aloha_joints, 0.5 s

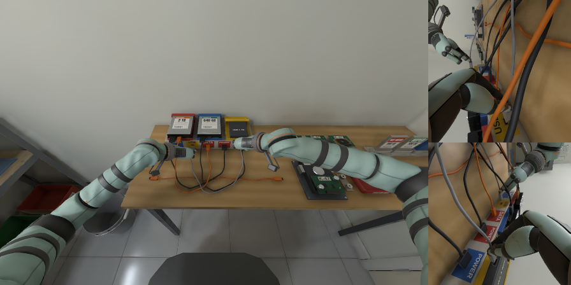R joints 59 59 -58 117 56 -50 -3, 533 -104 911, 65 -7 -76, 12 99 2, 0, tips 12 30 106, 14 42 105, 6 37 57. L joints 35 40 -31 108 72 -57 -47, 533 100 858, 66 -9 -74, 6 100 -6, 0, tips 13 -32 106, 15 -44 106, 5 -37 57. Torso joints 226. Base. Head 0 40. Camera 154 0 1348, 67 0 -74, 0 -100 0
[0.613, 0.697, -0.543, 1.877, 1.261, -1.000, -0.820, 0.00, 0.013, -0.032, 0.106, 0.015, -0.044, 0.106, 0.005, -0.037, 0.057, 1.038, 1.023, -1.017, 2.036, 0.982, -0.869, -0.053, 0.00, 0.012, 0.030, 0.106, 0.014, 0.042, 0.105, 0.006, 0.037, 0.057, 0.226, 0.000, 0.000, 0.000, -0.001, 0.691]

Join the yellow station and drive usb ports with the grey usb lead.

[0.633, 0.683, -0.545, 1.851, 1.263, -1.008, -0.795, 0.00, 0.013, -0.043, 0.103, 0.016, -0.035, 0.103, 0.005, -0.037, 0.057, 1.071, 1.014, -1.036, 2.015, 1.009, -0.906, -0.065, 0.00, 0.013, 0.040, 0.104, 0.015, 0.037, 0.103, 0.006, 0.037, 0.057, 0.226, 0.000, 0.000, 0.000, 0.000, 0.691]
